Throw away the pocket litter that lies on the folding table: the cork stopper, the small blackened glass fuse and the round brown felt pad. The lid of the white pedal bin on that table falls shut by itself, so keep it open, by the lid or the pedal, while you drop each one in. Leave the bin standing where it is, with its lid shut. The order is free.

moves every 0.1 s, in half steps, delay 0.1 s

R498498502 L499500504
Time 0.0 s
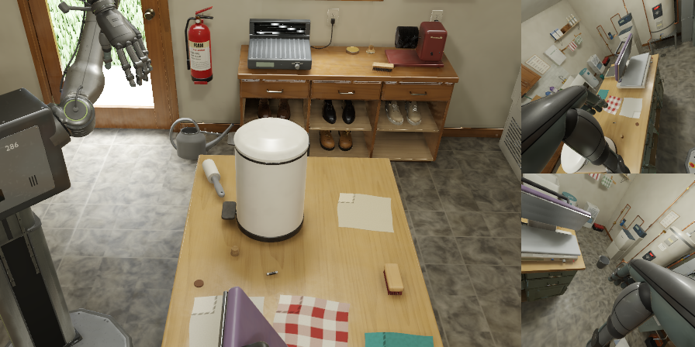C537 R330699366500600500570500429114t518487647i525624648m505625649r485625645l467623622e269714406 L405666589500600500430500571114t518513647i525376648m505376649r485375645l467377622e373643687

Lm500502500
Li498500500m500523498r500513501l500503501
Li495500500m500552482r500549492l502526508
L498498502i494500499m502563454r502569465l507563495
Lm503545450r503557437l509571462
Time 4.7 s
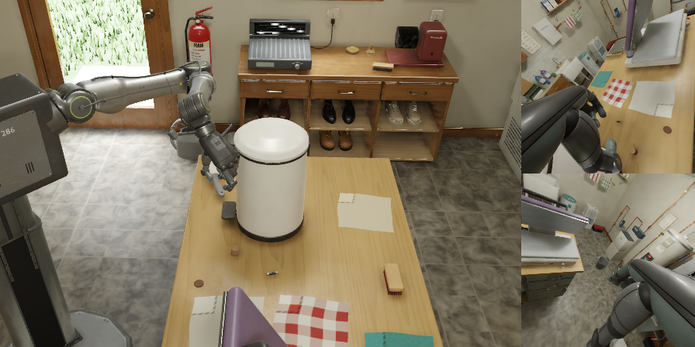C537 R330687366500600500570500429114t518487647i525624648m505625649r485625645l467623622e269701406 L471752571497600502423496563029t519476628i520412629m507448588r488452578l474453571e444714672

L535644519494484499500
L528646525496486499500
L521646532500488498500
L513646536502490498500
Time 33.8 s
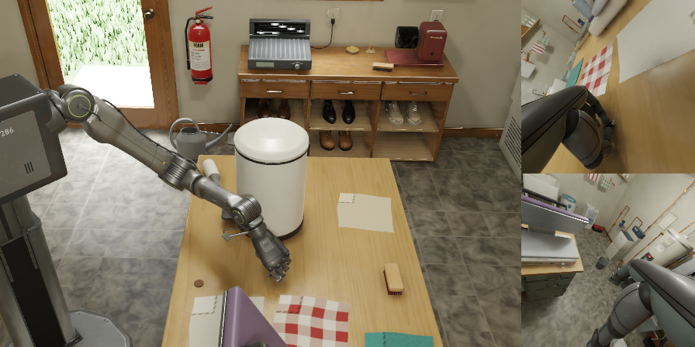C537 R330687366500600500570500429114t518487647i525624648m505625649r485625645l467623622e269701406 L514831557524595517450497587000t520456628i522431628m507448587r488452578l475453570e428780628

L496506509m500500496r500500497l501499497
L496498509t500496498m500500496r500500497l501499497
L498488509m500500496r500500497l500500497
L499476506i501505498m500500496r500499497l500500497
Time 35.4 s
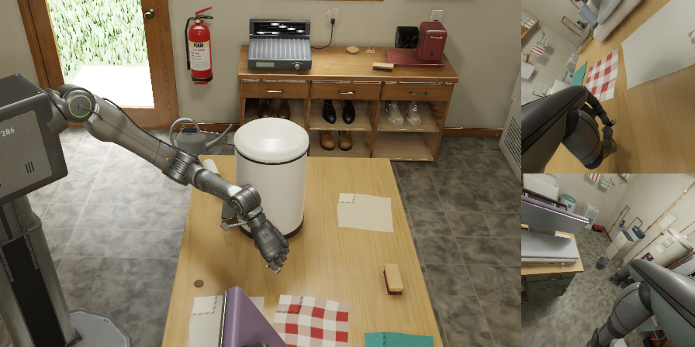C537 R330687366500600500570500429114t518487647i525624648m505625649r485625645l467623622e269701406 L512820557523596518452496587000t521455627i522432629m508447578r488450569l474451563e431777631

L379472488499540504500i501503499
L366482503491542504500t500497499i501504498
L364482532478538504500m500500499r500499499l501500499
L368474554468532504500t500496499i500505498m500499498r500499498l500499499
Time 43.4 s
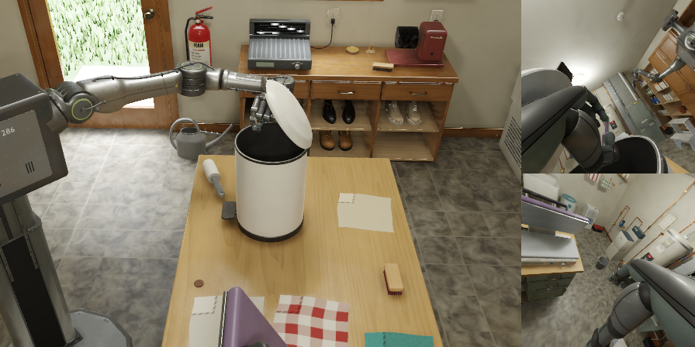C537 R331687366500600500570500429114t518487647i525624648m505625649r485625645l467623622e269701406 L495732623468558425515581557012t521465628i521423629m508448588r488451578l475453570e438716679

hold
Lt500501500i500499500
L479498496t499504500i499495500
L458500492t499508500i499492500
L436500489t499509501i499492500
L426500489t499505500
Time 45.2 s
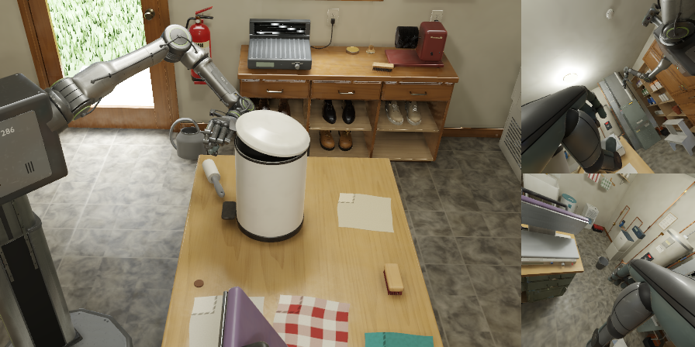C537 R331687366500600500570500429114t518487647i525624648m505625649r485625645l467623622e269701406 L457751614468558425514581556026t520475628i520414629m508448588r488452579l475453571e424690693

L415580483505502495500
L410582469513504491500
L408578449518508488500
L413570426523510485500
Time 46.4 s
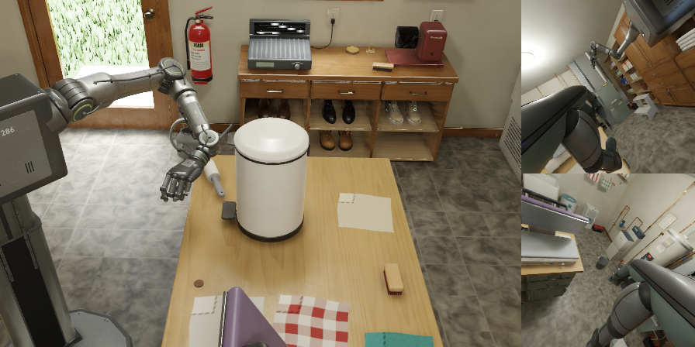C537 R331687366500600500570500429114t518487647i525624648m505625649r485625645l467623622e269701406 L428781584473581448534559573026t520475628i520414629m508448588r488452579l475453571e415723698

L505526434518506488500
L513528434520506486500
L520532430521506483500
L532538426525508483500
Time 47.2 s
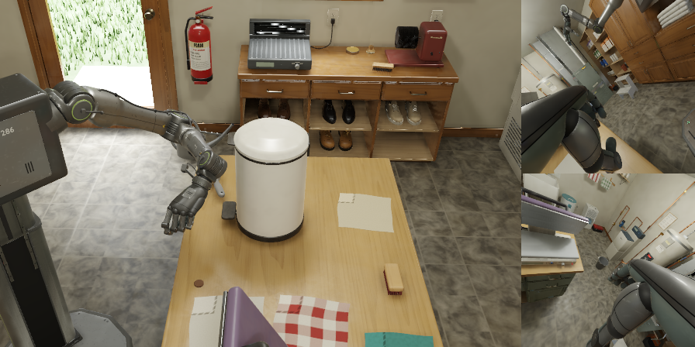C537 R330687366500600500570500429114t518487647i525624648m505625649r485625645l467623622e269701406 L437794562484595472550532581026t520475628i520414629m508448588r488452579l475453571e422761672

L596572440536512476500
L592582449534512477500
L581588457532512479500
L554584466527510482500
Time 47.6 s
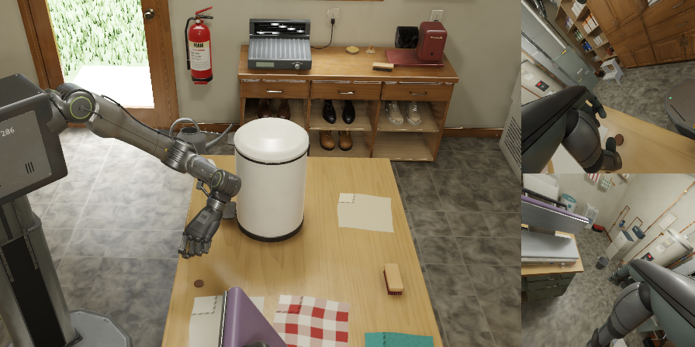C537 R331687366500600500570500429114t518487647i525624648m505625649r485625645l467623622e269701406 L453807553495599492558510581026t520475628i520414629m508448588r488452579l475453571e427775645

L527572474522508485500
L509548484
L501526494
hold
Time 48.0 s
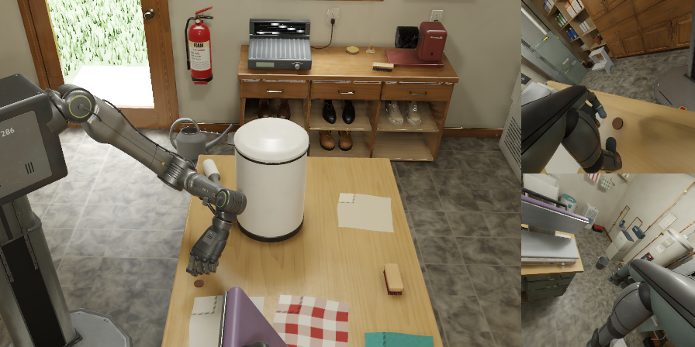C537 R330687366500600500570500429114t518487647i525624648m505625649r485625645l467623622e269701406 L459818549501600503561497579026t520475628i520414629m508448588r488452579l475453571e427781629

L498502502
hold
hold
hold
hold
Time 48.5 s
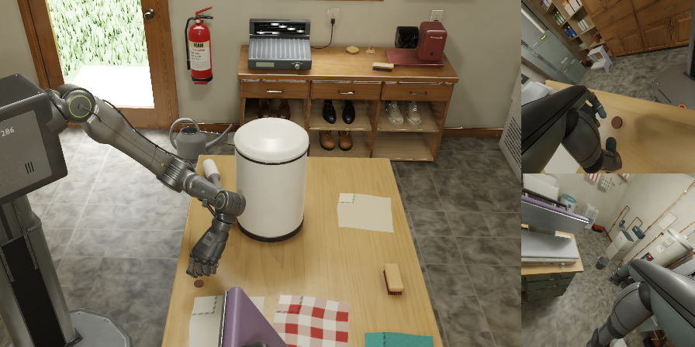C537 R330687366500600500570500429114t518487647i525624648m505625649r485625645l467623622e269701406 L459819549502600503561496579026t520475628i520414629m508448588r488452579l475453571e426782628

L501500504
L503500504
hold
hold
hold
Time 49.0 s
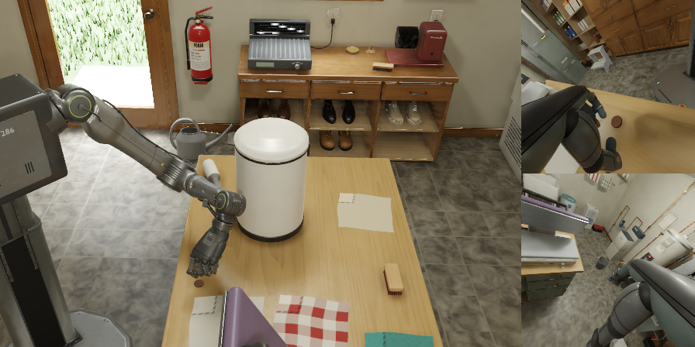C537 R330687366500600500570500429114t518487647i525624648m505625649r485625645l467623622e269701406 L459819549502600503561496579026t520475628i520414629m508448588r488452579l475453571e426782628

hold
L482506491
L468516482
L463534477
L468546482
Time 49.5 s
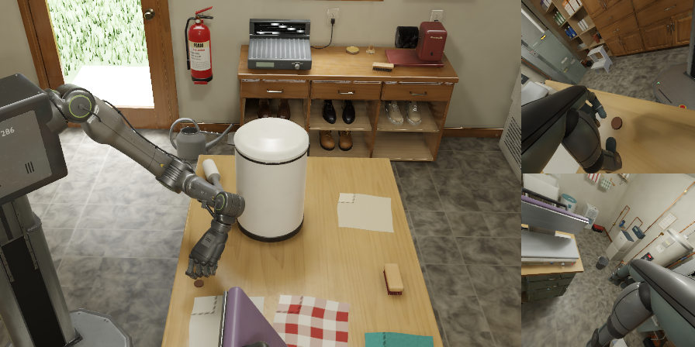C537 R330687366500600500570500429114t518487647i525624648m505625649r485625645l467623622e269701406 L458820548502600503561496579026t520475628i520414629m508448588r488452579l475453571e425783627

L479550488
L487548495
L494542499
L496536503
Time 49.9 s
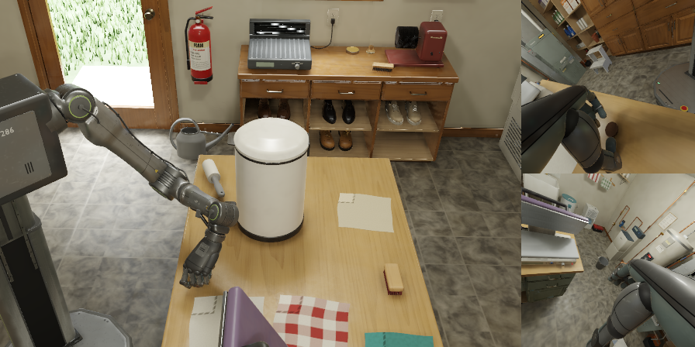C537 R330687366500600500570500429114t518487647i525624648m505625649r485625645l467623622e269701406 L454828545502600503561496579026t520475628i520414629m508448588r488452579l475453571e419788624

L498524502
hold
hold
Li500498502
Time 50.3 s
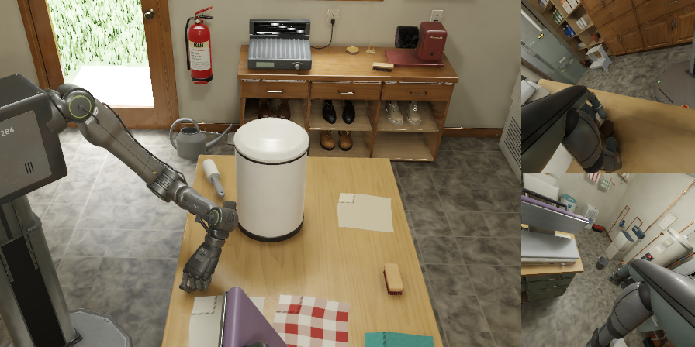C537 R330687366500600500570500429114t518487647i525624648m505625649r485625645l467623622e269701406 L453832545502600503561497579025t520475628i520415628m508448588r488452579l475453571e418789623

Li499498503
hold
Lt500497500i500501502
Lt500495500i500503502
hold
Lt500496500i500504501
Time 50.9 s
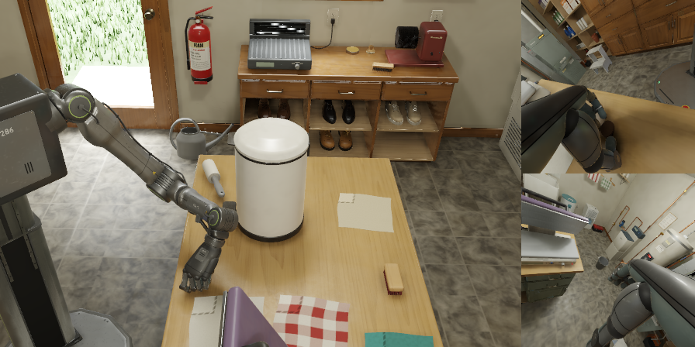C537 R330687366500600500570500429114t518487647i525624648m505625649r485625645l467623622e269701406 L453832545502600503561497579022t520472628i520416628m508448588r488452579l475453571e418789623

Li500504501
hold
Lt500498500i500503502
Lt500498500i500503502
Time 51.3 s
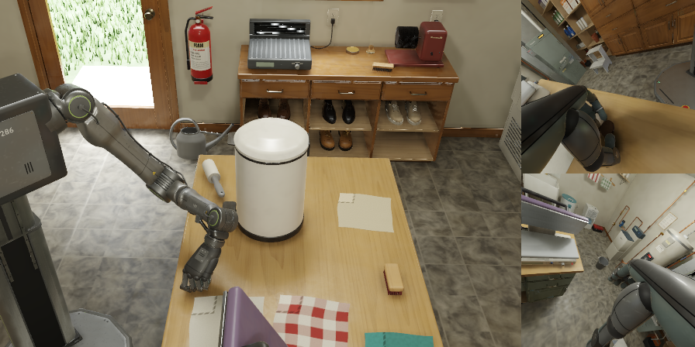C537 R330687366500600500570500429114t518487647i525624648m505625649r485625645l467623622e269701406 L453832545502600503561497579016t520468628i521421628m508448588r488452579l475453571e418789623

Lt500497500i500503502
Lt500501500i500499501
Lt500499499i500501500m500500499r500500499l500500499
Lt500498499i500502500m500500496r500500497l500500497
L501502506i500503500r500500496
L501494506t501498499m500500496r500500496l501500497
L501484506t501497499m500500497r500499497l501499497
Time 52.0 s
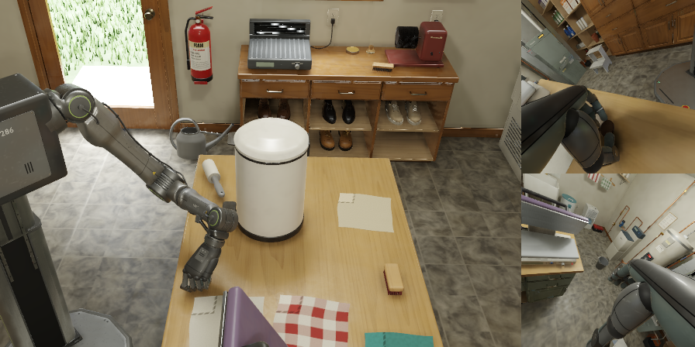C537 R330687366500600500570500429114t518487647i525624648m505625649r485625645l467623622e269701406 L453832545502600503561497579014t520466628i521422628m508448585r488452576l474453568e418789623

L501474506i500503500m500500497r500499497
L499462504t500496499i500504499l500499498
L498456502i501505499m500500498r500499498
L498460502t500495498i501506498m500499497r500499498l500499498
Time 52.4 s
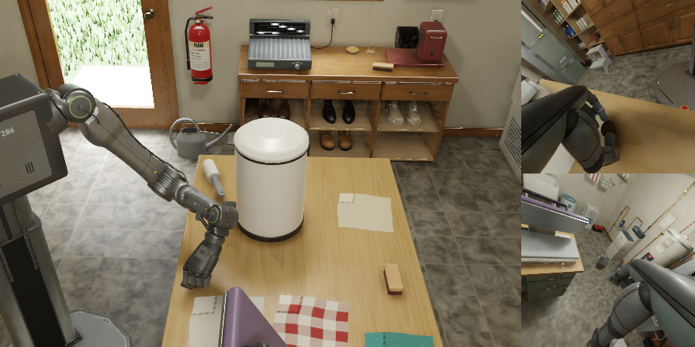C537 R331687366500600500570500429114t518487647i525624648m505625649r485625645l467623622e269701406 L453829545502600503561496579013t521466628i521422629m508448581r488452573l475452565e419789624

Lt500494498r500499497l500499498
L500486502t501493497i501507497m500500497l500499497
Lm500500497r499499497
hold
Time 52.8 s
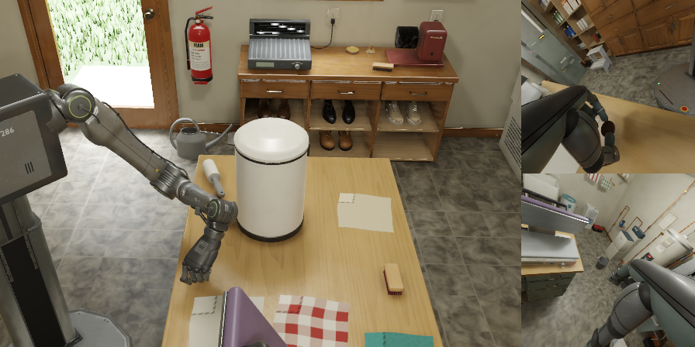C537 R330687366500600500570500429114t518487647i525624648m505625649r485625645l467623622e269701406 L453824545502600503561496579014t520466628i521423629m508447578r489451570l474451563e421787625

hold
L492474502496500501500t500493498m500499499r500499498l500500499
L482450504491498506500
L459424510482494510500
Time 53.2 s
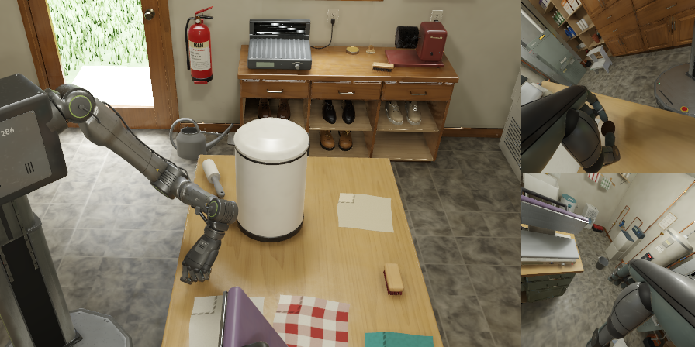C537 R330687366500600500570500429114t518487647i525624648m505625649r485625645l467623622e269701406 L453823545502600503561497579014t521466628i521423629m508447576r488450567l474450561e421787625

L437412519475490515500
L414412538468488521500
L403420555462486526500
L405432575461486528500
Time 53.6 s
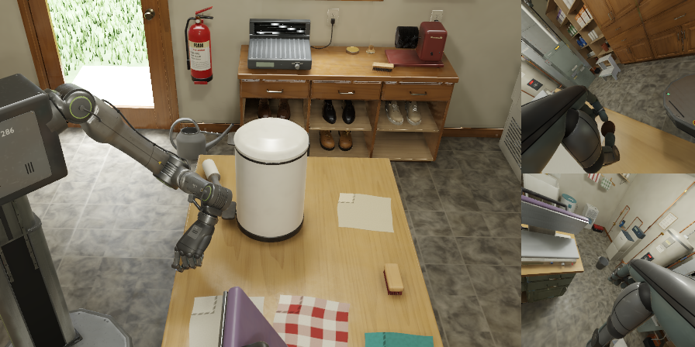C537 R330687366500600500570500429114t518487647i525624648m505625649r485625645l467623622e269701406 L445811547496600491558510581014t521467628i521423629m508446575r488449566l474450561e421783637

L416444589461484528500
L436454599462486526500
L454462603464486524500
L474468601468488521500
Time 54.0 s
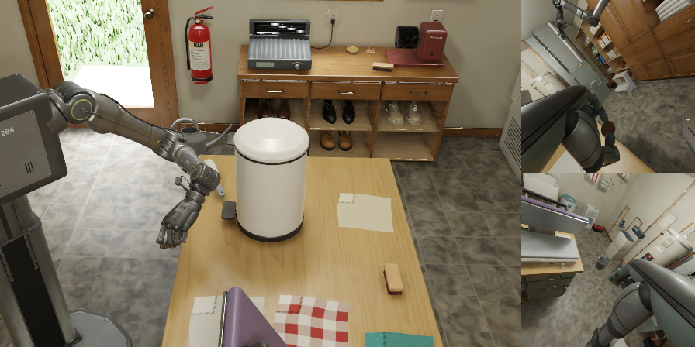C537 R330687366500600500570500429114t518487647i525624648m505625649r485625645l467623622e269701406 L431800558484594470548534581014t521467629i521423629m508446575r488449566l474450561e415772666

L487474597471488520500
L500476592475490517500
L506478591478490515500
L515478591478492515500
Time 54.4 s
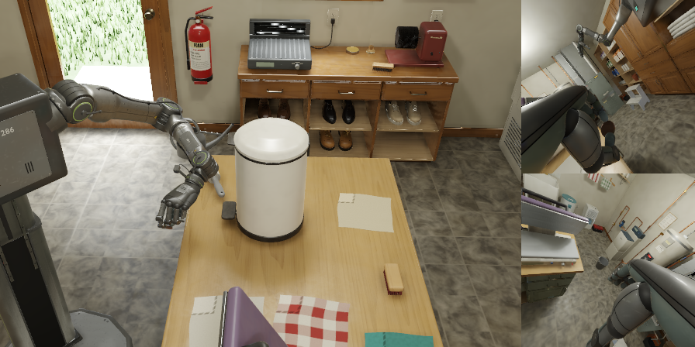C537 R330687366500600500570500429114t518487647i525624648m505625649r485625645l467623622e269701406 L427795573476585454539552576014t520467629i521423629m508446575r488449566l474450561e410755687

L519478594478492515500
L529474600478490515500
L538470605478490515500
L551464612477490515500
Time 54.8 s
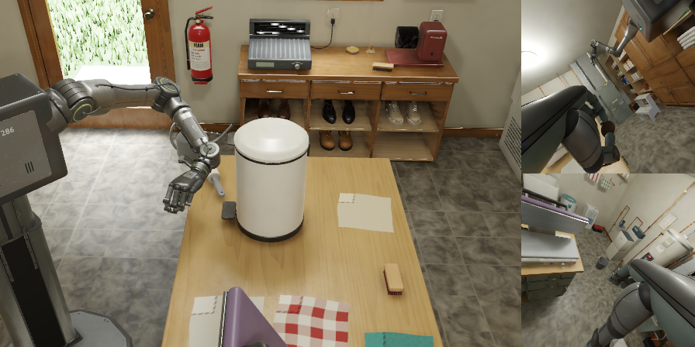C537 R330687366500600500570500429114t518487647i525624648m505625649r485625645l467623622e269701406 L430791587472577443531563571014t521467629i521423629m508446575r488449566l474450561e408740697

L562456614475490515500
L571442608475490515500
L578432594476490513500
L577428566480492510500
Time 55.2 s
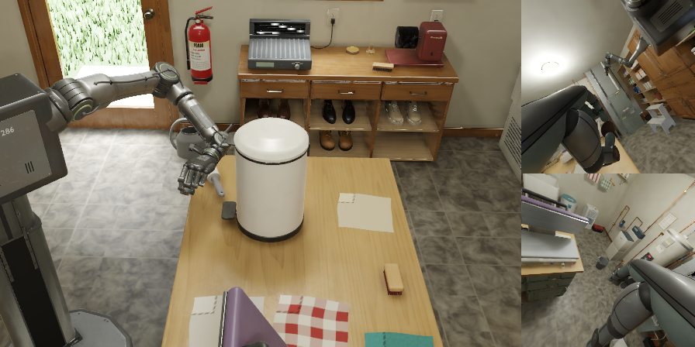C537 R330687366500600500570500429114t518487647i525624648m505625649r485625645l467623622e269701406 L439784604469567432521574563014t521467629i521423629m508446575r488449566l474450561e409728701

L571430539485496507500
L559434517
L546438505
L529438502
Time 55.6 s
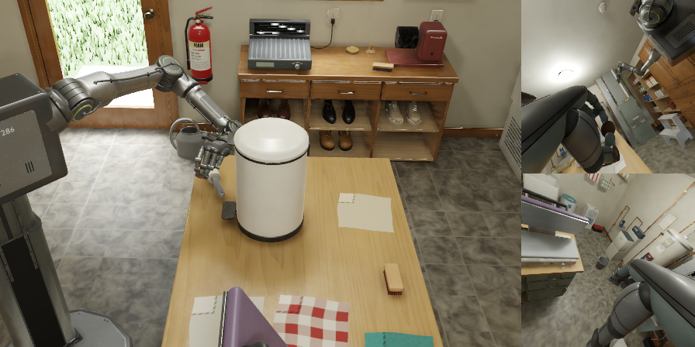C537 R331687366500600500570500429114t518487647i525624648m505625649r485625645l467623622e269701406 L451773612468559426515581557014t520467629i521423629m508446575r488449566l474450561e413721699

L515438501
L506438501
L502436502
L509436504
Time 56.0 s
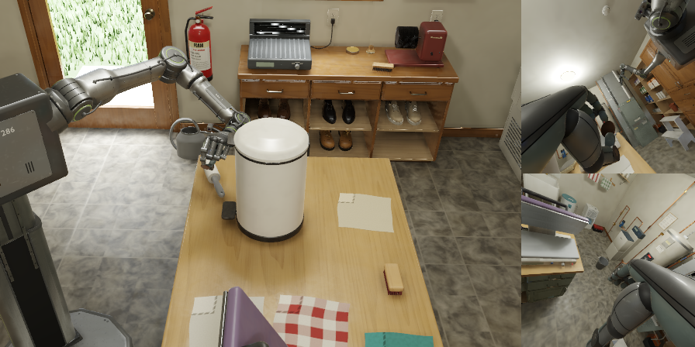C537 R331687366500600500570500429114t518487647i525624648m505625649r485625645l467623622e269701406 L455763612468558425515581557014t520467629i521423629m508446575r488449566l474450561e417710698

L518432509
L530430518
L540426527
L555424530500500502500
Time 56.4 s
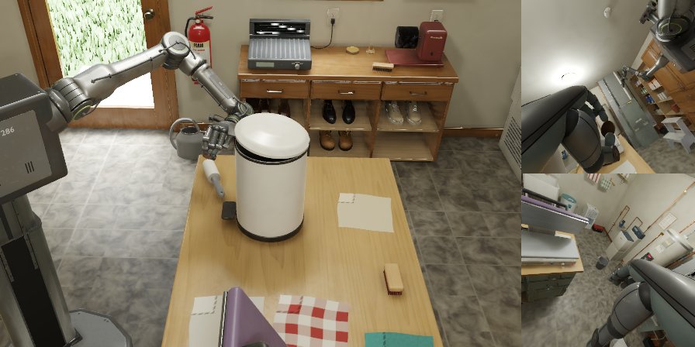C537 R330687366500600500570500429114t518487647i525624648m505625649r485625645l467623622e269701406 L458753613469559425515581557014t520467629i521423629m508446575r488449566l474450561e422695695

L565426528
L574428524
L578430521
L577442519
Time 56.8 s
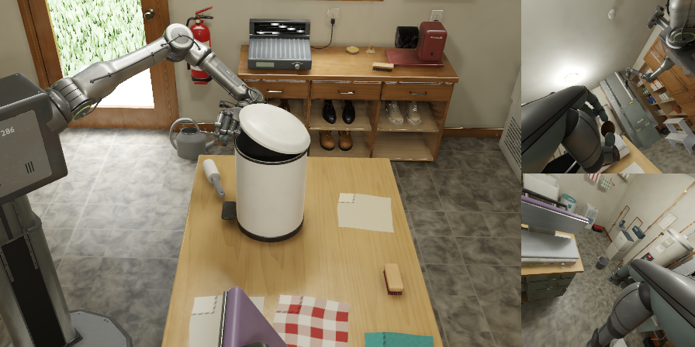C537 R331687366500600500570500429114t518487647i525624648m505625649r485625645l467623622e269701406 L468742618468559425515581557014t520467629i521423629m508446575r488449566l474450561e426688691

L573456518
L571470516
L570480514
L570486514
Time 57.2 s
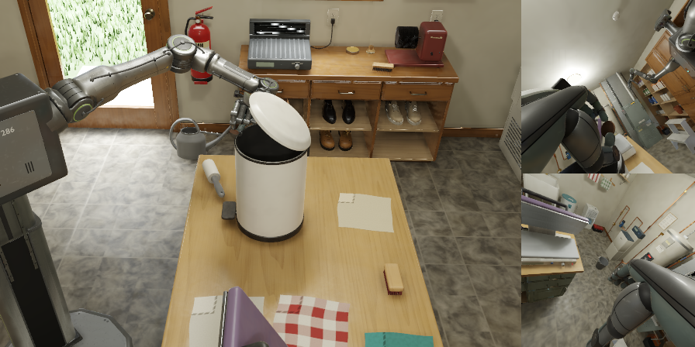C537 R331687366500600500570500429114t518487647i525624648m505625649r485625645l467623622e269701406 L481734621468559426515581557014t520467629i521423629m508446575r488449566l474450561e429699689

L568490513
L557492511
L536494505
L517496503
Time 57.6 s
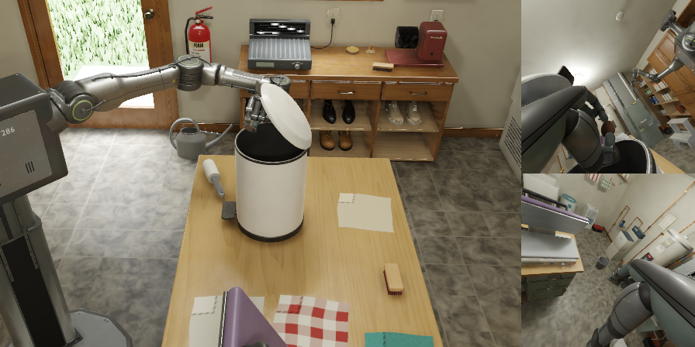C537 R331687366500600500570500429114t518487647i525624648m505625649r485625645l467623622e269701406 L492732623468558425515581557014t520467629i521423629m508446575r488449566l474450561e436713682

hold
hold
hold
Lt499493498r500499500
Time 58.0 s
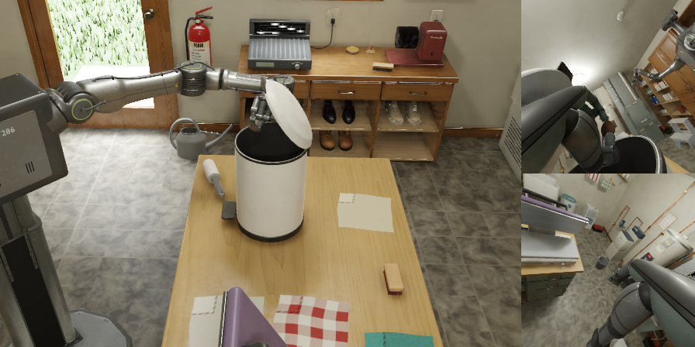C537 R331687366500600500570500429114t518487647i525624648m505625649r485625645l467623622e269701406 L495732623468558425515581557014t520467629i521423629m508446575r488449566l474450561e438715679

L496498499t500497499i501503499
Lt501500500i500499500r500501500
Lt501501500r500501500
hold
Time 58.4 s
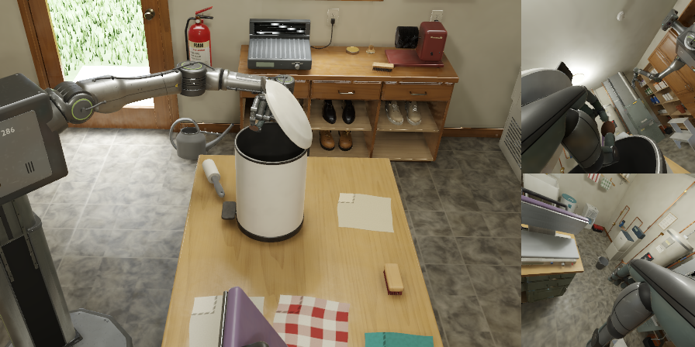C537 R331687366500600500570500429114t518487647i525624648m505625649r485625645l467623622e269701406 L495732623468558425515581557014t520467629i521423629m508446575r488449567l474450561e438715679

Lt500502500i500498500
Lt499504499i499495500m500501506r500501505l501502504
Lt499507500i499492500m500501507
Lt499506500m500500507r500502508l501502507
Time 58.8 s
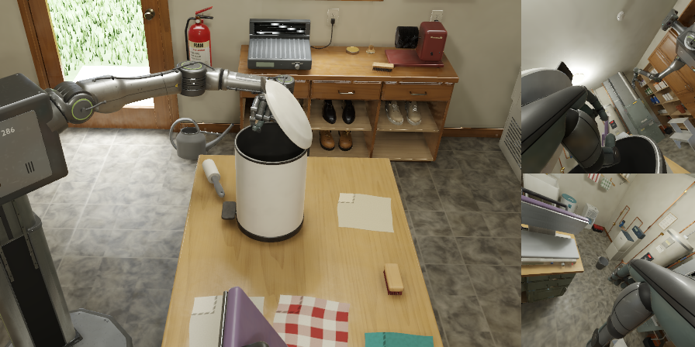C537 R331687366500600500570500429114t518487647i525624648m505625649r485625645l467623622e269701406 L495732623468558425515581557018t520469628i521420629m508447577r488450568l474451562e438715679

Lm500501506
Lm500501506r500501505l500501504
Ll500500502
Lr500500502l500500502
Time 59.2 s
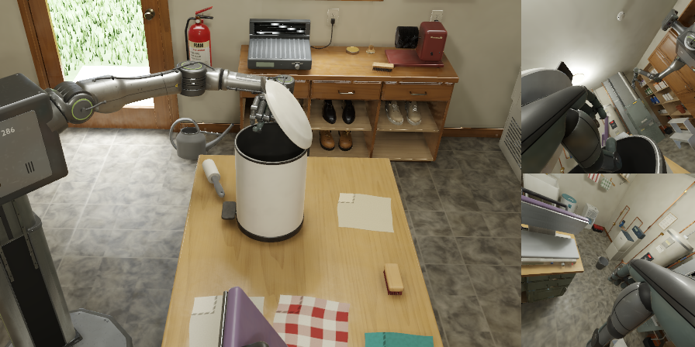C537 R331687366500600500570500429114t518487647i525624648m505625649r485625645l467623622e269701406 L495732623468558425515581557026t520475628i520414629m508448586r488452576l474453569e438715679

Lr500500502
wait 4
L494496499
L491494498
hold
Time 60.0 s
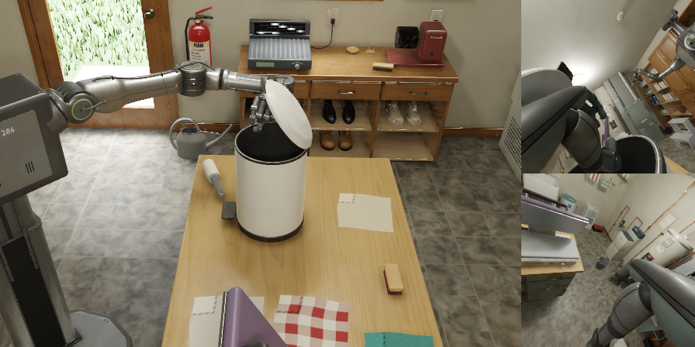C537 R331687366500600500570500429114t518487647i525624648m505625649r485625645l467623622e269701406 L495732623468558425515581557026t520475628i520414629m508448588r488452579l474453571e438715679

hold
hold
hold
L473498497
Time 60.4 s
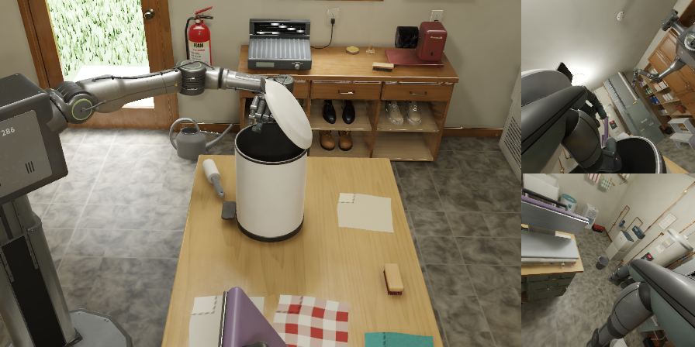C537 R331687366500600500570500429114t518487647i525624648m505625649r485625645l467623622e269701406 L494732623468558425515581557026t520475628i520414629m508448588r488452579l474453571e437715680

L451500492
L432500489
L426500487
L424504487
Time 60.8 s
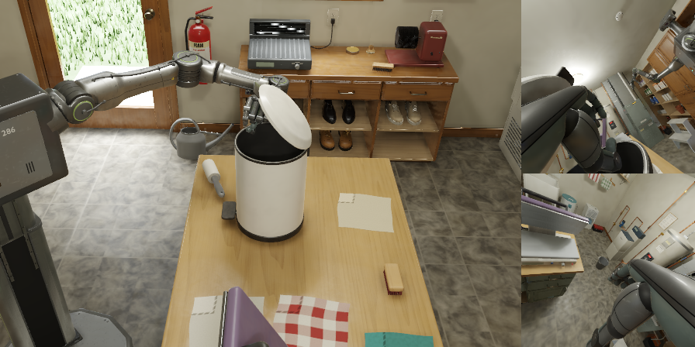C537 R331687366500600500570500429114t518487647i525624648m505625649r485625645l467623622e269701406 L488732622468558425515581557026t519475628i520414629m508448588r488452579l474453571e433709685

L426508487
L428514486
L425526485
L419540484
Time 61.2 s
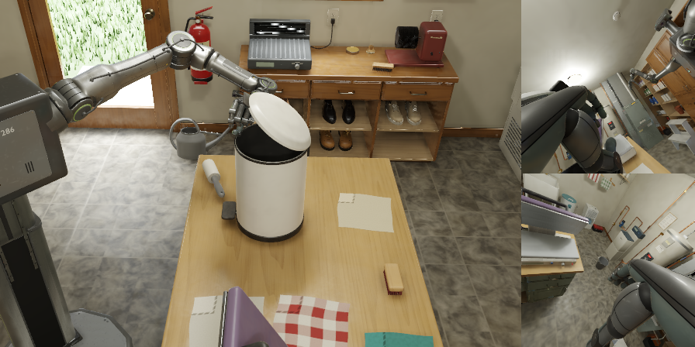C537 R330687366500600500570500429114t518487647i525624648m505625649r485625645l467623622e269701406 L477734620469558425515581557025t519473628i520414629m508448588r488452579l474453571e428694690

L413554485
L413556485
L420560480
L427564474
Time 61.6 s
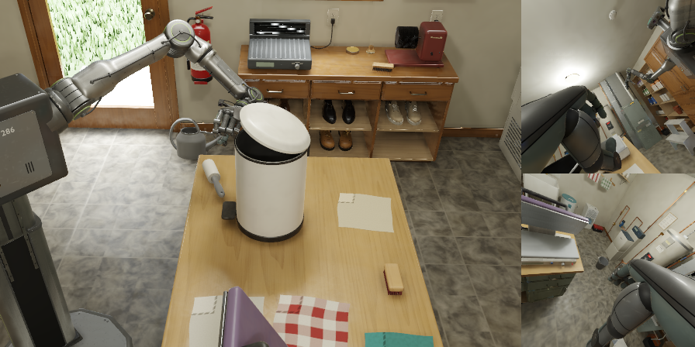C537 R331687366500600500570500429114t518487647i525624648m505625649r485625645l467623622e269701406 L464743617468558425514581557026t519475628i520414629m508448588r488452579l474453571e427683689

L431566473
L430566478
L427566484
L427566491
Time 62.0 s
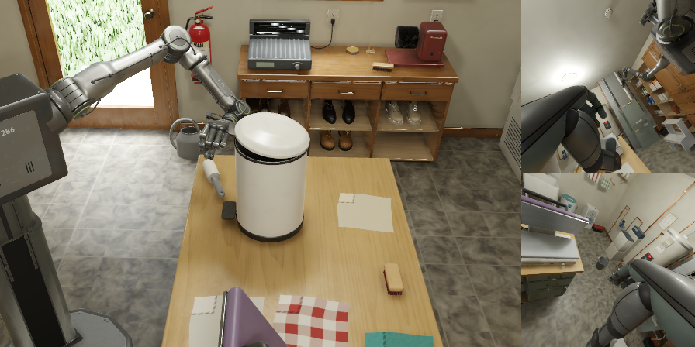C537 R331687366500600500570500429114t518487647i525624648m505625649r485625645l467623622e269701406 L453754613468558425514581557026t519475628i520414629m508448588r488452579l474453571e422691694

L424564497
L420562500
L419562502
L421562502
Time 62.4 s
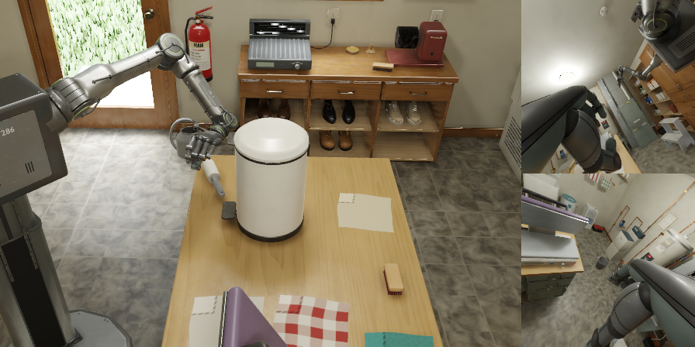C537 R331687366500600500570500429114t518487647i525624648m505625649r485625645l467623622e269701406 L441765612468558425514581557026t519475628i520414629m508448588r488452579l474453571e416701700

L429558502
L441550502
L462532502
L478516502
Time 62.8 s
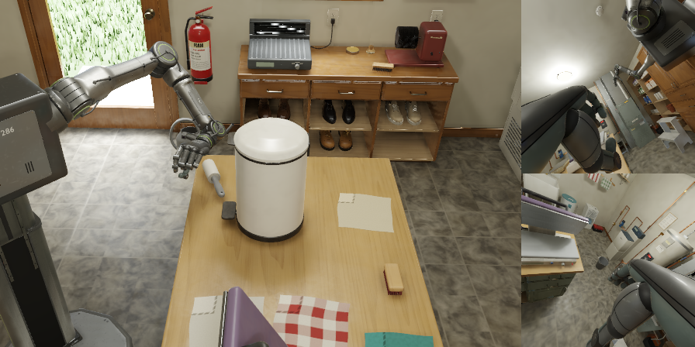C537 R330687366500600500570500429114t518487647i525624648m505625649r485625645l467623622e269701406 L430774612468558425514581557026t519475628i520414629m508448588r488452579l474453571e407711705

hold
L496500501
hold
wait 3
L498500502
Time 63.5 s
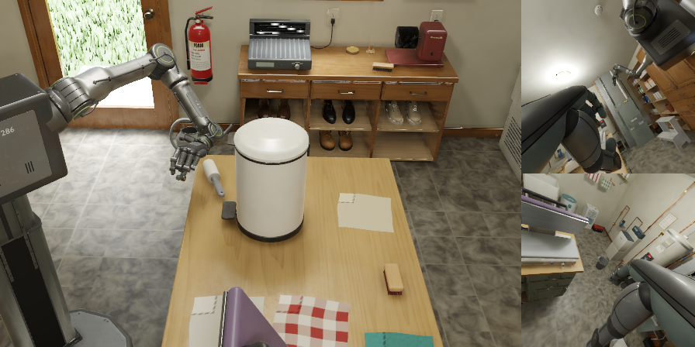C537 R331687366500600500570500429114t518487647i525624648m505625649r485625645l467623622e269701406 L429776612468558425515581557026t519475628i520414629m508448588r488452579l474453571e405713706

hold
hold
L498498502
hold
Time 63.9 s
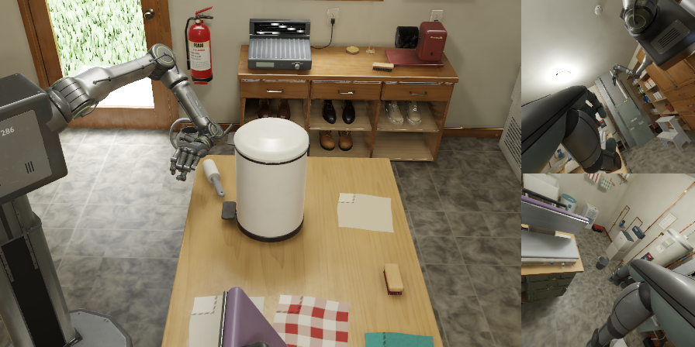C537 R331687366500600500570500429114t518487647i525624648m505625649r485625645l467623622e269701406 L429776612468558425515581557026t519475628i520414629m508448588r488452579l474453571e405713706

hold
hold
hold
hold
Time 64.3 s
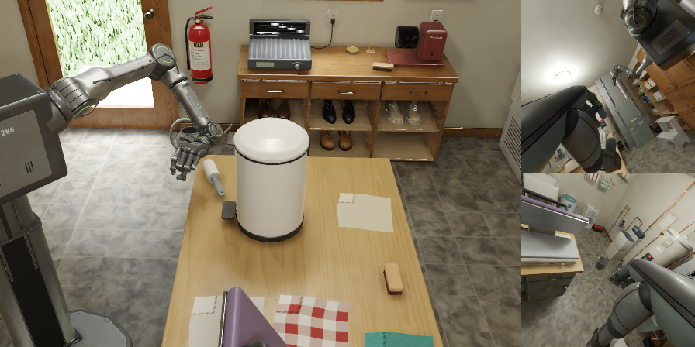C537 R331687366500600500570500429114t518487647i525624648m505625649r485625645l467623622e269701406 L429776613468558425515581557026t519475628i520414629m508448588r488452579l474453571e405713706

hold
